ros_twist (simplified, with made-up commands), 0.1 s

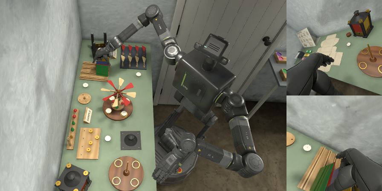R 221 -658 128, 8 7 -99, 66 -75 0, 71, tips 15 -12 123, 15 105 124, 6 43 74, -10 40 66, -21 39 60. L 483 203 287, 0 0 -100, -100 0 0, 96, tips 15 12 123, 21 -106 124, 4 -106 125, -13 -107 122, -28 -104 102. Base. Camera 939 374 1521, -45 -37 -81, -74 67 10

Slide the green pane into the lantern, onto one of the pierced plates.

right_twist: {linear: {x: 0.006, y: 0.011, z: -0.044}, angular: {x: -0.04, y: 0.06, z: 0.00}}
right_gripper: {position: 0.072}
right_thumb: {thumb_x: 0.000, thumb_y: 0.000, thumb_z: 0.000}
right_index: {index_x: 0.000, index_y: 0.000, index_z: 0.000}
right_middle: {middle_x: 0.000, middle_y: 0.000, middle_z: 0.000}
right_ring: {ring_x: 0.000, ring_y: 0.000, ring_z: 0.000}
right_little: {little_x: 0.000, little_y: 0.000, little_z: 0.000}
left_twist: {linear: {x: 0.000, y: 0.000, z: 0.000}, angular: {x: 0.00, y: 0.00, z: 0.00}}
left_gripper: {position: 0.096}
left_thumb: {thumb_x: 0.000, thumb_y: 0.000, thumb_z: 0.000}
left_index: {index_x: 0.000, index_y: 0.000, index_z: 0.000}
left_middle: {middle_x: 0.000, middle_y: 0.000, middle_z: 0.000}
left_ring: {ring_x: 0.000, ring_y: 0.000, ring_z: 0.000}
left_little: {little_x: 0.000, little_y: 0.000, little_z: 0.000}
cmd_vel: {linear: {x: 0.000, y: 0.000}, angular: {z: 0.00}}
